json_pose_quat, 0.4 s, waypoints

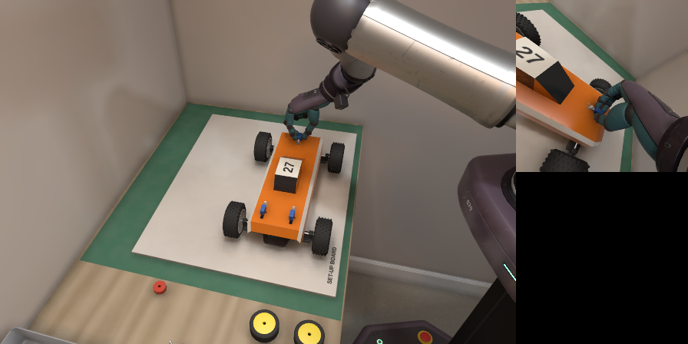R 333 -471 115, 4 0 -100, 95 -30 4, 7, tips 15 36 124, 24 59 125, 5 58 125, -10 43 56, -22 41 51. Base. Camera 497 334 759, -4 -72 -69, -100 8 -2
{"arm": {"position": [0.333, -0.471, 0.115], "rotation": [0.013, 0.808, 0.589, 0.016], "gripper": 0.007, "thumb": [0.015, 0.036, 0.124], "index": [0.024, 0.059, 0.125], "middle": [0.005, 0.058, 0.125], "ring": [-0.010, 0.043, 0.056], "little": [-0.022, 0.041, 0.051]}, "base": [0.000, 0.000, 0.000]}

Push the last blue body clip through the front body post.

{"arm": {"position": [0.333, -0.471, 0.136], "rotation": [0.013, 0.809, 0.588, 0.016], "gripper": 0.021, "thumb": [0.015, 0.026, 0.124], "index": [0.024, 0.068, 0.125], "middle": [0.005, 0.068, 0.125], "ring": [-0.010, 0.040, 0.061], "little": [-0.022, 0.040, 0.055]}}
